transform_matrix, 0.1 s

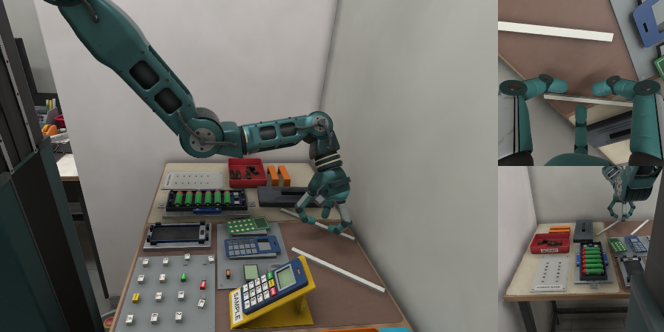R 577 -43 41, 1 -2 -100, -41 91 -2, 38, tips 0 -30 140, 22 13 136, -23 13 136. Base. Camera 280 -575 496, 17 87 -46, 99 -16 5
matrix: -0.913 -0.408 0.007 0.577 -0.408 0.913 -0.018 -0.043 0.001 -0.019 -1.000 0.041; gripper: 0.038; thumb: 0.000 -0.030 0.140; index: 0.022 0.013 0.136; middle: -0.023 0.013 0.136
base: 0.000 0.000 0.000

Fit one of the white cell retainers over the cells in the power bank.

matrix: -0.939 -0.343 0.004 0.590 -0.343 0.939 0.001 -0.054 -0.005 0.000 -1.000 0.027; thumb: 0.000 -0.029 0.137; index: 0.022 0.013 0.137; middle: -0.023 0.014 0.136
